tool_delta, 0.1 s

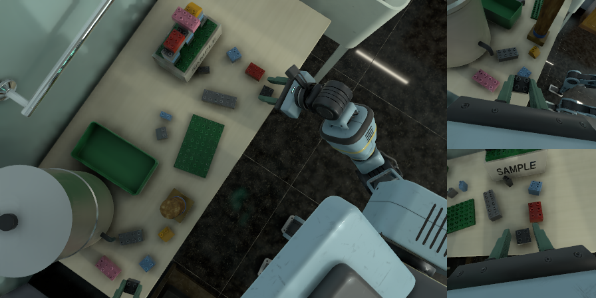R 112 969 253, -63 71 31, 45 0 89, 46. L -242 931 -265, 20 72 67, 96 0 -29, 30. Base. Camera 1014, -1 100 9, 100 1 0

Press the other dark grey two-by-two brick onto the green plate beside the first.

R500500500 L548504503513500487470
